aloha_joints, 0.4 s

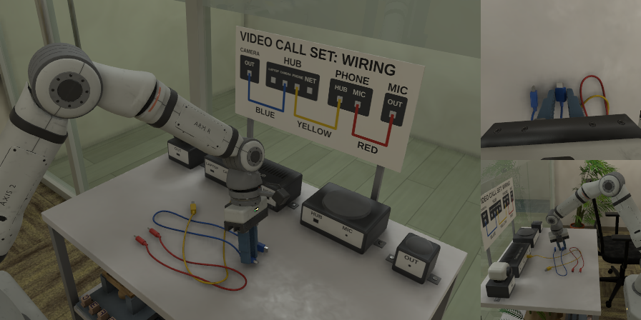R joints 20 29 100 -21 57 68, 527 -244 19, -17 -26 -95, -95 -21 23, 21. Torso joints 336. Base. Camera -12 -707 668, 64 58 -50, 68 -73 1
[0.355, 0.512, 1.745, -0.368, 0.992, 1.194, 0.19, 0.336, 0.000, 0.000, 0.000]

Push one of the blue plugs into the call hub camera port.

[0.395, 0.414, 1.921, -0.342, 0.694, 1.213, 0.17, 0.336, 0.000, 0.000, 0.000]
